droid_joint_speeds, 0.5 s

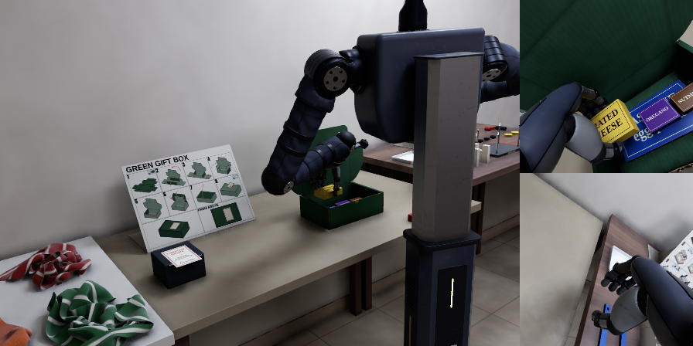R joints 54 69 -75 98 57 -39 28, 549 -363 183, 0 0 -100, 98 20 0, 40, tips 15 19 124, 21 74 125, 4 74 125, -12 75 121, -27 77 110. L joints 13 26 -56 118 -11 -94 75, 404 110 109, 0 1 -100, -95 -32 0, 49, tips 15 -13 124, 21 -78 126, 4 -77 125, -12 -77 122, -27 -74 109. Torso joints 830. Base. Camera -1103 656 658, 94 -19 -28, -21 -97 -7

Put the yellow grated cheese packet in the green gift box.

[0.00, 0.00, 0.00, 0.00, 0.00, 0.00, 0.00, 0.58, 0.000, 0.000, 0.000, 0.000, 0.000, 0.000, 0.000, 0.000, 0.000, 0.000, 0.000, 0.000, 0.000, 0.000, 0.000, -0.07, -0.02, -0.08, -0.33, -0.10, 0.33, 0.14, 0.64, 0.000, 0.000, 0.000, 0.000, 0.000, 0.000, 0.000, 0.000, 0.000, 0.000, 0.000, 0.000, 0.000, 0.000, 0.000, 0.001, 0.000, 0.000, 0.000]
